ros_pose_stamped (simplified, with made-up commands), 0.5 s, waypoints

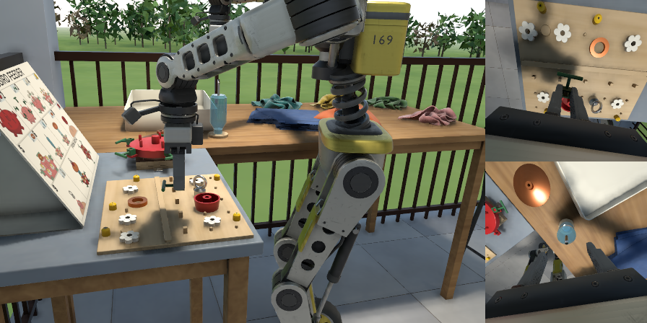R 368 -258 1047, 0 0 -100, 0 -100 0, 76. L 342 368 878, 1 0 -100, 23 -97 0, 15. Base. Camera 157 1058 1163, 9 -94 -32, -99 -10 3
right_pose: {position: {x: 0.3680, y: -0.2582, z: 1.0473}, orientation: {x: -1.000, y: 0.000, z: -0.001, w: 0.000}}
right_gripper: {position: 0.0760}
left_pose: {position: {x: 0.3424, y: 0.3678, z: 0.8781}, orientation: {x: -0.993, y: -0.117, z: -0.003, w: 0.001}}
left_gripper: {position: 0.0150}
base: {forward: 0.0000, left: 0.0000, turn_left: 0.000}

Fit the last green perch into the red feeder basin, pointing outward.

right_pose: {position: {x: 0.3680, y: -0.2581, z: 1.0468}, orientation: {x: -1.000, y: 0.000, z: 0.000, w: 0.000}}
left_pose: {position: {x: 0.3605, y: 0.2787, z: 0.8913}, orientation: {x: -0.964, y: 0.265, z: -0.001, w: -0.002}}
left_gripper: {position: 0.0000}
base: {forward: -0.0001, left: 0.0000, turn_left: 0.000}
